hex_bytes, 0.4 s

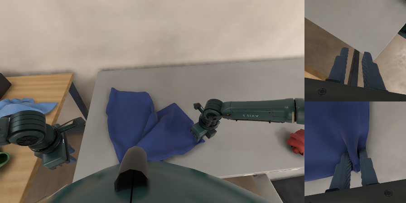R 215 612 318, 0 100 1, 86 0 50, 16. L -271 485 187, 0 100 9, 43 8 -90, 24. Base. Head -6 49. Camera 801, 0 75 66, 100 0 0

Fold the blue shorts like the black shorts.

7F98008037FD7FA7FEF26800800800800800800C86800800800800800
